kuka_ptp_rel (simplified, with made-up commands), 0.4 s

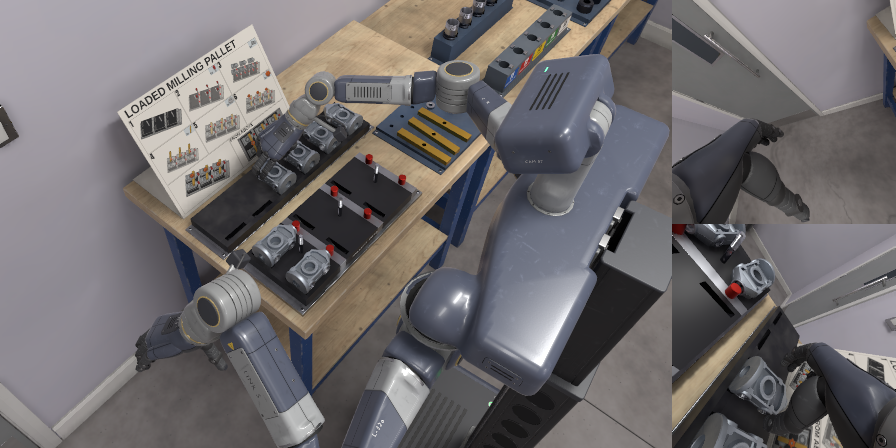R joints 28 78 -90 53 109 -51 -77, 661 -109 71, 33 -4 -94, 10 99 0, 74, tips 15 2 124, 24 91 126, 6 91 126, -10 40 66, -21 39 59. L joints 87 87 -60 107 72 -98 31, 403 439 271, -13 7 -99, -93 -35 10, 96, tips 15 12 123, 21 -106 124, 4 -106 125, -13 -107 122, -28 -104 102. Torso joints 614. Base. Camera -4 662 1215, 31 -50 -81, -83 -56 3

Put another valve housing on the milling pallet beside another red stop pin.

R: PTP_REL {A1 -0.44, A2 -1.09, A3 -1.27, A4 -1.08, A5 0.98, A6 1.42, A7 -1.54}
R: GRIP(64.8)
R: SET_thumb({thumb_x 0.1, thumb_y 4.3, thumb_z 0.0})
R: SET_index({index_x 0.0, index_y -3.9, index_z -0.1})
R: SET_middle({middle_x 0.0, middle_y -4.3, middle_z 0.0})
L: PTP_REL {A1 -0.02, A2 -0.03, A3 -0.07, A4 -0.01, A5 -0.05, A6 0.04, A7 0.01}
